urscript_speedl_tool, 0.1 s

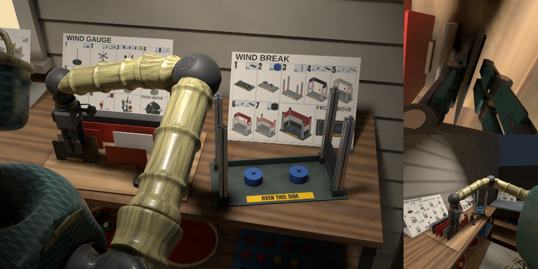R -437 957 1221, 0 100 0, -19 0 -98, 21. Base. Camera 1040, -2 61 80, 100 3 0

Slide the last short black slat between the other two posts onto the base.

speedl(in_tool([0.000, 0.000, 0.000, 0.00, 0.00, 0.00]), a=5)
rq_move(255)
set_base([0.000, 0.000, 0.00])
